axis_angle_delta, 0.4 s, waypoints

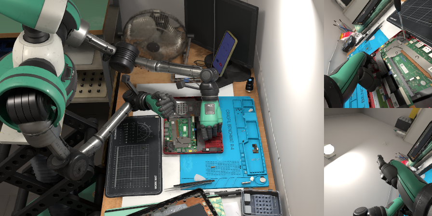R 473 -19 225, 93 2 37, -4 -99 16, 0, tips 54 100 77, 23 46 56, 5 45 53, -12 42 46, -29 41 43. L 555 -10 10, 0 1 -100, 6 100 1, 1, tips 18 -35 106, 18 -59 108, 7 -43 74, -10 -40 65, -21 -39 59. Base. Camera 439 -1183 1246, -2 73 -68, 100 -3 -6

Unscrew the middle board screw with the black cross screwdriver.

right position: 0.1 -0.4 -0.2; rotation: 0.07 0.03 -1.00 6.5; thumb: 0.1 0.0 0.0; index: 0.0 0.1 -0.1; middle: 0.0 0.3 -0.1; ring: 0.0 0.2 -0.1; little: 0.0 0.1 -0.1
left position: 0.0 0.1 -0.6; rotation: 0.88 0.44 0.19 0.5; gripper: 0.3; thumb: 0.0 0.0 0.0; index: -0.1 -0.4 0.2; middle: 0.0 0.0 0.1; ring: 0.0 0.0 0.0; little: 0.1 0.1 -0.1
base: 0.0 0.0 0.0
